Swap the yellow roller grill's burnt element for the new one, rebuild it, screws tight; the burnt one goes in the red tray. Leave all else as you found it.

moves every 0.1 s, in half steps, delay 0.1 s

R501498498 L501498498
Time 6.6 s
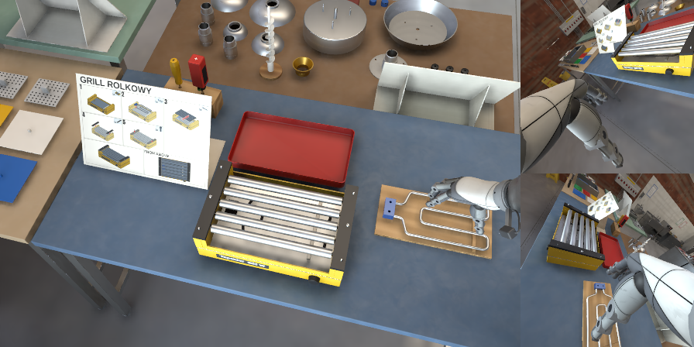C557 R596750386500600500428500570104t509490633i525612635m507613635r489613631e689734396 L500757294500600500572500430104t509510633i525388635m506387635r489387631e504755203

R501496498 L501496498
R501490498e497492500 L501488498e499492504
R501480498e499482502 L503480500e500482503
R504468498e499472502 L504470498e499472502
R504462498e499464502 L503462497e499466502
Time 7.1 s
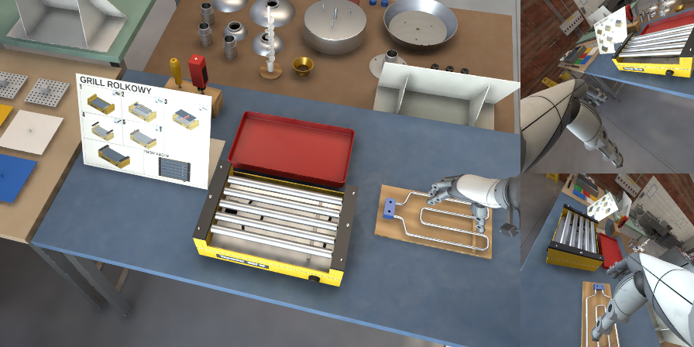C557 R596747386500600500428500570104t509490633i525612635m507613635r489613631e688732396 L500754294500600500572500430104t509510633i525388635m506387635r489387631e504753203

R501454498e497458500 L501454498e499458504
R501446498e493456499 L501446498e499456507
R501448498e493458499 L501448498e499458507
R501458498e496464502 L501456498e499462504
R501460498e496462502 L501458498e499462504
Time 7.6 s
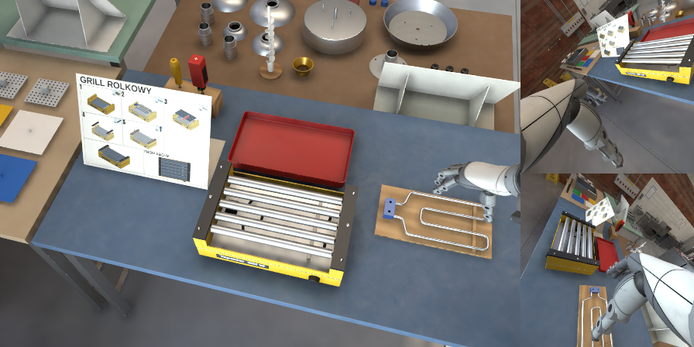C557 R596734386500600500428500570104t509490633i525612635m507613635r489613631e688721396 L500742294500600500572500430104t509510633i525388635m506387635r489387631e504742204

R501456498e497460500 L503456500e499460504
R501460498e497464500 L503460500e500464503
R504468498e499470502 L503466497e499470502
R503464500e497466503 L501462498e499468504
R501456498e496460502 L501456498e499460504
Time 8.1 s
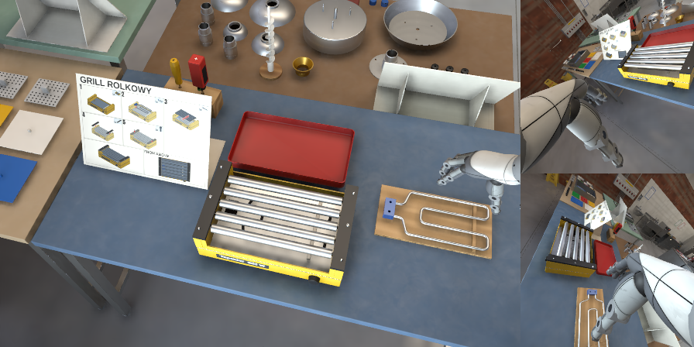C557 R596724386500600500428500570104t509490633i525612635m507613635r489613631e688710396 L500731294500600500572500430104t509510633i525388635m506387635r489387631e504732204

R501456498e497458500 L501456498e500458503
R503458497e497462500 L503460497e500462503
R503460497e496466502 L503460497e499466504
R501462498e496464502 L501460498e499464504
R501460498e497462500 L503458500e499462504
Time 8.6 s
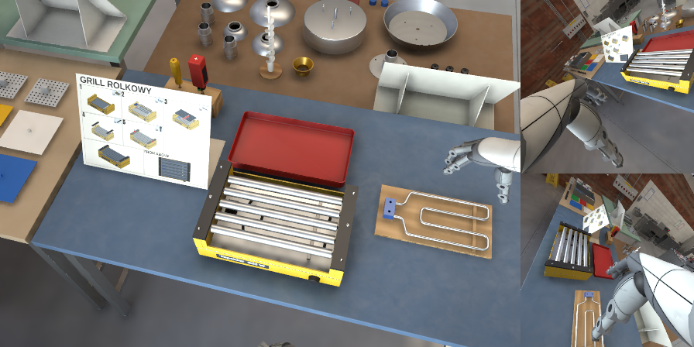C557 R596713385500600500428500570104t509490633i525612635m507613635r489613631e688700396 L500720294500600500572500430104t509510633i525388635m506387635r489387631e504721204

R503462500e497464500 L503462500e500466503
R503464500e497468503 L501464498e500468503
R501458498e496462502 L501458498e499462504
R503456497e496460502 L503456497e499460504
R503456497e497460500 L503456497e500460503
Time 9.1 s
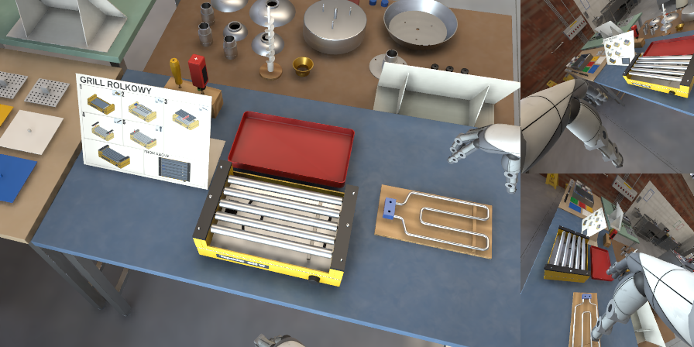C557 R596703386500600500428500570104t509490633i525612635m507613635r489613631e688689396 L500710294500600500572500430104t509510633i525388635m506387635r489387631e504710204

R501460498e497464500 L501460498e499464504
R501462498e496466502 L503464500e499468504
R503462500e496464502 L503460500e499464504
R503458500e499462502 L501458498e499460504
R503460497e499462502 L503460497e499464502
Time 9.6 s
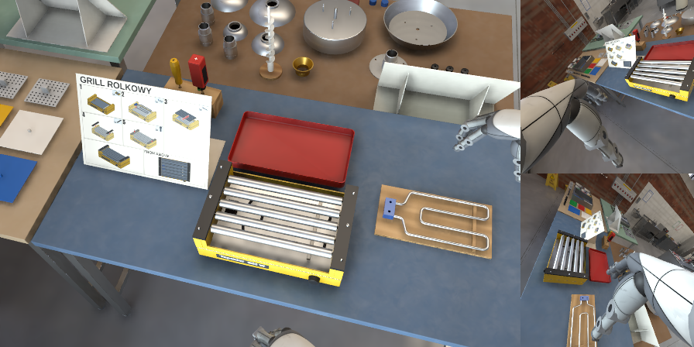C557 R596692386500600500428500570104t509490633i525612635m507613635r489613631e688679396 L500699294500600500572500430104t509510633i525388635m506387635r489387631e504700204

R503468497e500466503 L503468497e498468499
R503480497e500476503 L503480497e500478500
R501490498 L503490500
L503496500
hold
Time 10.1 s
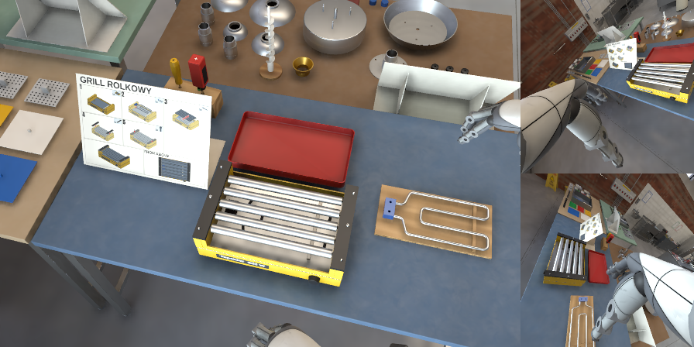C557 R596687385500600500428500570104t509490633i525612635m507613635r489613631e689671396 L500694294500600500572500430104t509510633i525388635m506387635r489387631e504692203

hold
hold
hold
B501503498
B503507495
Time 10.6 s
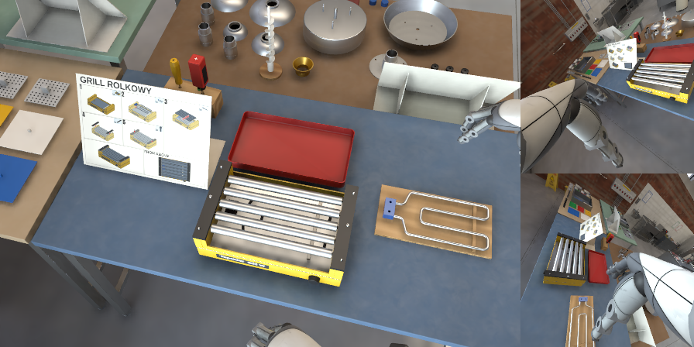C557 R596687385500600500428500570104t509490633i525612635m507613635r489613631e689671396 L500694294500600500572500430104t509510633i525388635m506387635r489387631e504692203

B505511493
B507515490
B510519487
B512523484
B513527482
